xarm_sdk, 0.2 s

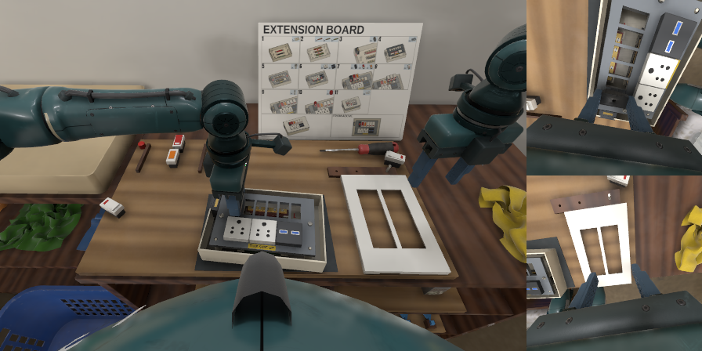R 399 -300 162, 0 -1 -100, 9 -100 1, 60. L 408 50 88, 0 -1 -100, -99 11 0, 44. Base. Head 0 49. Camera 107 0 501, 66 0 -75, 0 -100 0
right.set_servo_cartesian([398.8, -300.4, 162.0, 179.6, 0.2, 5.0])
right.set_gripper_position(463)
left.set_servo_cartesian([408.2, 50.3, 87.9, -180.0, -0.6, -96.2])
left.set_gripper_position(342)
base.move(0.0, 0.0, 0.0)
head.move(-0.2, 48.8)

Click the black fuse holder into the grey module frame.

right.set_servo_cartesian([398.9, -300.3, 162.1, 179.5, 0.2, 4.9])
left.set_servo_cartesian([408.3, 50.3, 86.3, -180.0, -0.9, -96.2])
left.set_gripper_position(265)
base.move(0.0, -0.1, 0.0)
head.move(-0.3, 48.7)
